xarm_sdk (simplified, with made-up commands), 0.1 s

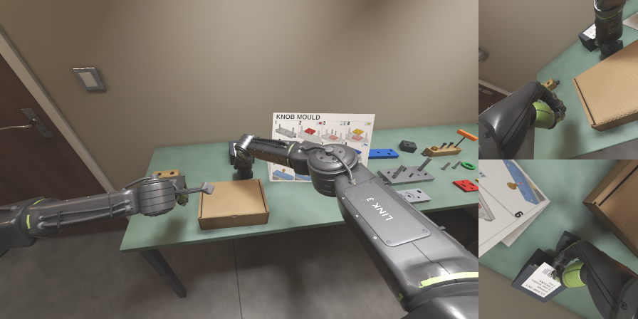R 732 -85 900, 93 2 -37, -37 -2 -93, 0, tips 15 41 124, 23 54 125, 7 53 126, -10 40 64, -21 40 57. L 469 143 952, 9 2 -100, -99 -13 -9, 0, tips 15 -41 124, 23 -50 125, 6 -50 125, -10 -41 60, -21 -40 55. Base. Head -5 41. Camera 109 -6 1432, 75 -7 -66, -9 -100 0
right.set_servo_cartesian([731.6, -85.2, 899.6, -111.6, -0.4, -88.5])
right.set_gripper_position(0)
right.move_thumb(15.2, 41.2, 124.2)
right.move_index(23.2, 53.7, 125.0)
right.move_middle(6.7, 53.4, 125.6)
right.move_ring(-9.8, 40.3, 63.6)
right.move_little(-21.3, 39.6, 57.2)
left.set_servo_cartesian([469.3, 142.5, 951.6, -174.6, 0.4, -82.3])
left.set_gripper_position(0)
left.move_thumb(15.0, -41.1, 123.8)
left.move_index(23.3, -50.1, 125.3)
left.move_middle(6.0, -49.9, 125.0)
left.move_ring(-10.2, -41.1, 60.3)
left.move_little(-21.2, -40.4, 54.5)
base.move(0.0, 0.0, 0.0)
head.move(-5.0, 41.0)

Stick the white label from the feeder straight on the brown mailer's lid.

right.set_servo_cartesian([735.1, -85.1, 909.9, -111.7, -0.4, -88.5])
right.move_thumb(16.0, 49.6, 121.6)
right.move_index(22.5, 50.5, 124.1)
right.move_middle(5.8, 47.4, 123.0)
right.move_ring(-9.8, 40.3, 60.7)
right.move_little(-21.1, 39.5, 56.1)
left.set_servo_cartesian([469.1, 142.3, 951.8, -174.5, 0.5, -82.3])
left.move_thumb(15.3, -43.9, 122.9)
left.move_index(22.7, -47.9, 124.5)
left.move_middle(6.1, -48.2, 124.1)
left.move_ring(-10.0, -40.9, 60.4)
left.move_little(-20.7, -40.3, 54.4)
head.move(-4.9, 41.0)
